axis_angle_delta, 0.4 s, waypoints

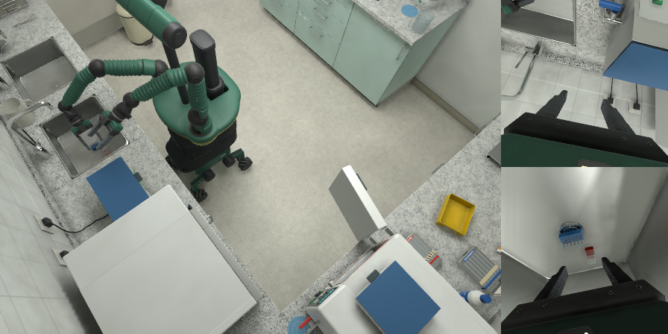R 594 -182 73, -1 66 -75, -100 -1 0, 77. L 545 89 454, 90 0 -44, 0 100 0, 77. Base. Camera 413 1095 1766, -25 -32 -92, -79 62 0

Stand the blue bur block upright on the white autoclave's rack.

right position: 1.3 -3.0 0.3; rotation: 0.99 0.06 0.16 1.7
left position: 0.0 0.0 0.0
base: 0.0 0.0 0.0
